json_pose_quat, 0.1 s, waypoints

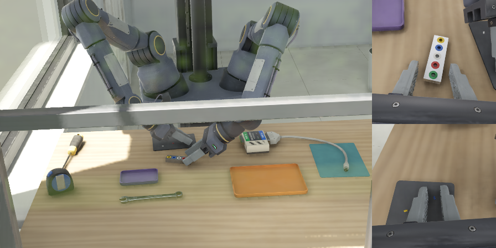R 372 -108 18, -8 78 -63, 99 10 0, 18. L 489 -117 20, -20 -76 -62, -97 25 0, 45. Base. Camera 1985 -278 863, -89 9 -44, 13 99 -5
{"right": {"position": [0.372, -0.108, 0.018], "rotation": [0.320, -0.604, -0.670, -0.290], "gripper": 0.018}, "left": {"position": [0.489, -0.117, 0.020], "rotation": [0.346, 0.551, -0.710, 0.268], "gripper": 0.045}, "base": [0.000, 0.000, 0.000]}

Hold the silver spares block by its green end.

{"right": {"position": [0.372, -0.109, 0.017], "gripper": 0.006}, "left": {"position": [0.489, -0.117, 0.019], "rotation": [0.344, 0.552, -0.709, 0.274], "gripper": 0.005}, "base": [0.001, 0.000, 0.000]}
